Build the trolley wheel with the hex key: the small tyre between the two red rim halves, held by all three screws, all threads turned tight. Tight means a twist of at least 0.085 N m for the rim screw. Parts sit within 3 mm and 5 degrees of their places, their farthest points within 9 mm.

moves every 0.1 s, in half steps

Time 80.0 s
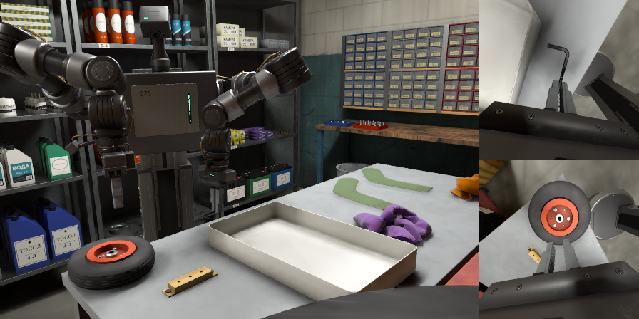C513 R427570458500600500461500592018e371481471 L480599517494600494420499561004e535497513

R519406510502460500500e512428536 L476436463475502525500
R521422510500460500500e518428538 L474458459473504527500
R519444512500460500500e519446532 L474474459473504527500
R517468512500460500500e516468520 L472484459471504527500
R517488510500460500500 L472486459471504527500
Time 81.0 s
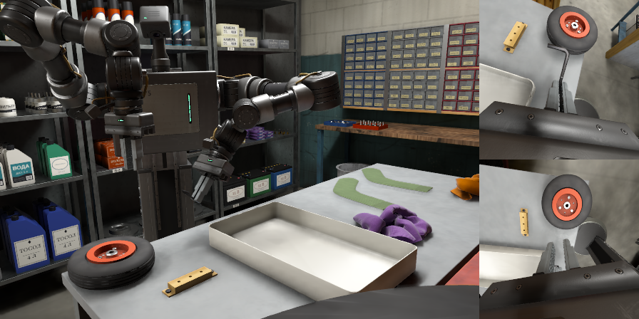C513 R437552464500600500410500544018e379465480 L466585497451573452426495567004e561516529

R519500512500460500500 L474484461471502527500
R519500512500460500500 L474484461469502527500
R517498512500462500500 L476482463469502527500
R517498512500460500500 L476482463469502527500
R517500512500460500500 L476480463469502527500e501602548
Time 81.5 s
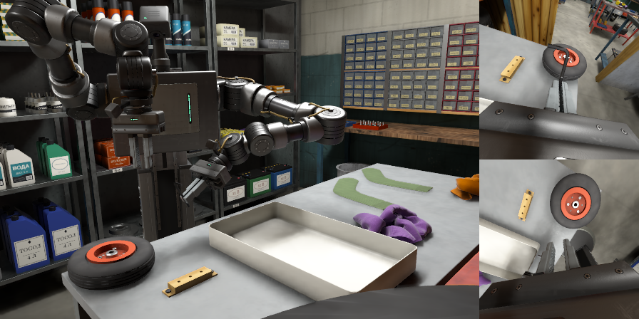C513 R442552467500600500400500510018e383463481 L460580487437547438428496570004e568543542

R517500512500460500500 L476480463469502527500e490592539
R519500512500460498500 L476480463469502529500e480586532
R519500512500460498500 L476480465469502527500e473582525
R517500512500460500500 L478480465469500527500e468574519
R517500512500460500500 L481482472474500521500e469558511
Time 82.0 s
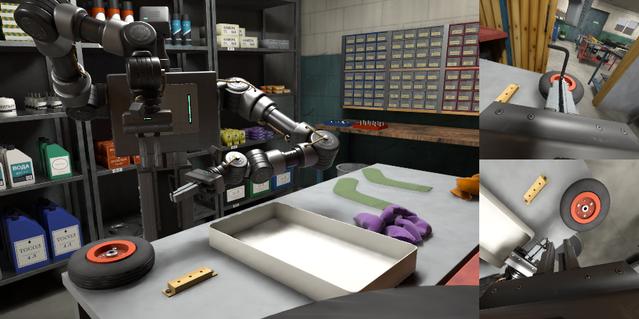C513 R446552470500600500403500474018e387462483 L455576477429514431430499571004e564563549

R519500512500460500500 L486486478480500518500e473542507
R519500512500460500500 L489490487487500513500
R519498512500460500500 L495496493493500507500
R517502512500462500500 L496498498
R515504510500468500500
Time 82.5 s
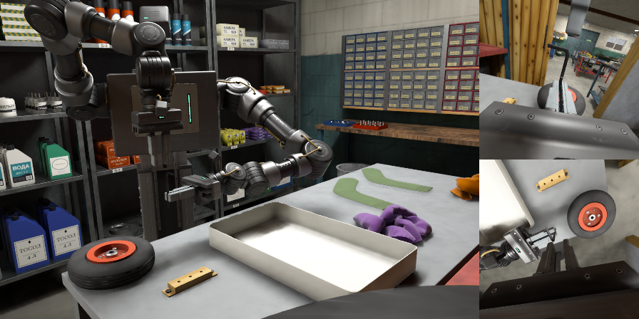C513 R451552473500600500418500442018e392460485 L453574474429500430430500571004e559570550

R511506509500474500500
R509508507500480500500
R506506505500486500500
hold
hold
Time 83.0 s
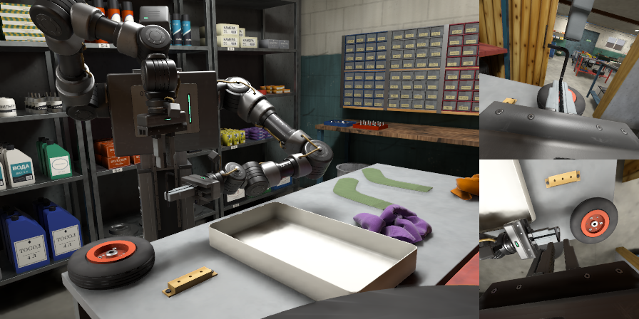C513 R453554474500600500429500430018e395461486 L453574474429500430430500571004e559570550

hold
hold
R500506500
R500516502502498500500
R500532502
R500544500
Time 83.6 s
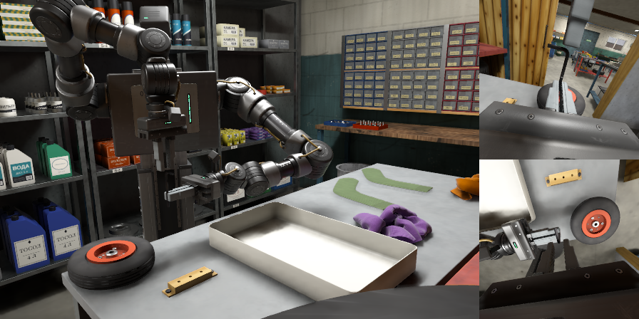C513 R453557474500600501429500429018e395463485 L453574474429500430430500571004e559570550

R500550500
R502546500
R502532502500500498500
R500518500 L500500500498500500500
hold
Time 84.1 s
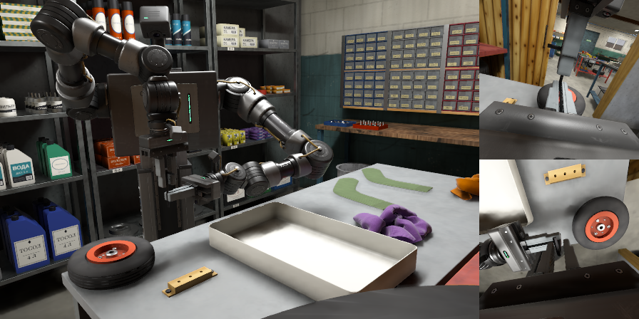C513 R453566474500600501429501430018e396469481 L453574474429500430430500571004e559570550

hold
hold
R500500502500500500482
hold
R500500500
hold
